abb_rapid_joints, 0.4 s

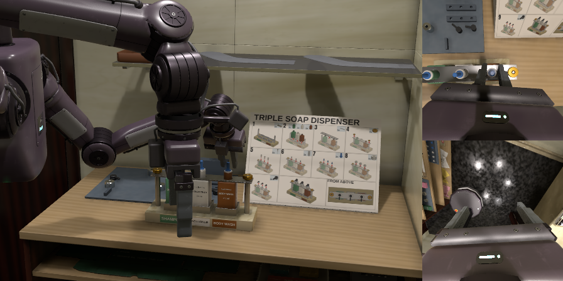R joints 0 135 -5 104 -72 42 109, 390 -470 367, 0 0 -100, 0 -100 0, 110. L joints 33 16 -11 86 -29 -106 -86, 614 307 183, 22 44 -87, 89 -45 0, 24. Torso joints 758. Base. Camera 304 -1304 721, 15 95 -28, 99 -16 1
T_ROB_R: MoveAbsJ [0.1,134.7,-5.4,104.2,-71.5,41.8,109.0], vmax, fine, tool0;
T_ROB_R: g_MoveTo 110.0;
T_ROB_L: MoveAbsJ [32.9,15.8,-11.4,85.8,-28.8,-106.3,-86.1], vmax, fine, tool0;
T_ROB_L: g_MoveTo 24.2;
Set_torso [757.7];
Set_base [0.0,0.0,0.0];

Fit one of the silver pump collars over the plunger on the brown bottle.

T_ROB_L: MoveAbsJ [33.7,15.2,-10.4,86.6,-29.0,-108.0,-87.0], vmax, fine, tool0;
Set_base [0.2,0.0,0.0];
